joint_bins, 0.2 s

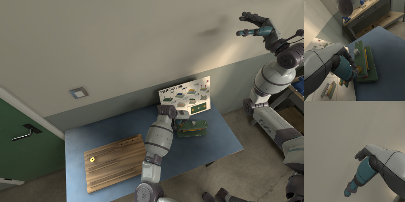R joints 65 39 16 128 23 -91 100, 621 -470 741, 93 36 0, 36 -93 6, 119, tips 21 -14 152, 30 130 154, 6 130 155. L joints 80 18 -70 87 93 -74 -50, 632 -153 138, 1 -1 -100, 36 93 -1, 0, tips 24 -44 151, 24 -72 153, 9 -56 78. Torso joints 529. Base. Camera 418 318 1156, 41 -37 -83, -71 -71 -3

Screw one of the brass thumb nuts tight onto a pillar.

128 128 128 128 128 128 128 255 128 128 128 128 128 128 128 128 128 129 125 128 124 133 122 118 2 128 128 128 128 127 129 128 128 128 128 128 128 128
